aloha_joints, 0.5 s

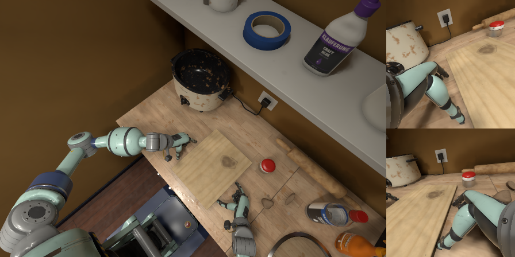R joints 23 35 -33 112 -137 55 -124, 541 -91 11, 0 67 -75, 100 -2 -1, 68, tips 16 -8 123, 15 105 124, 6 44 75, -10 40 66. L joints 34 46 -42 116 38 -70 57, 540 181 12, 0 -28 -96, -100 -2 1, 72, tips 15 12 123, 15 -106 124, 6 -44 75, -10 -40 66. Torso joints 413. Camera 412 -28 848, 25 30 -92, 74 -68 -2
[0.594, 0.811, -0.739, 2.021, 0.660, -1.220, 0.992, 0.75, 0.015, 0.012, 0.123, 0.015, -0.106, 0.124, 0.006, -0.044, 0.075, -0.010, -0.040, 0.066, 0.399, 0.617, -0.568, 1.948, -2.383, 0.955, -2.160, 0.71, 0.016, -0.008, 0.123, 0.015, 0.105, 0.124, 0.006, 0.044, 0.075, -0.010, 0.040, 0.066, 0.413]

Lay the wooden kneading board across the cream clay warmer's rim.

[0.604, 0.782, -0.750, 2.019, 0.639, -1.240, 1.004, 0.74, 0.015, 0.012, 0.123, 0.016, -0.106, 0.124, 0.006, -0.043, 0.075, -0.010, -0.041, 0.066, 0.407, 0.589, -0.584, 1.945, -2.417, 0.964, -2.145, 0.70, 0.012, -0.007, 0.123, 0.016, 0.106, 0.124, 0.006, 0.043, 0.075, -0.010, 0.040, 0.066, 0.412]
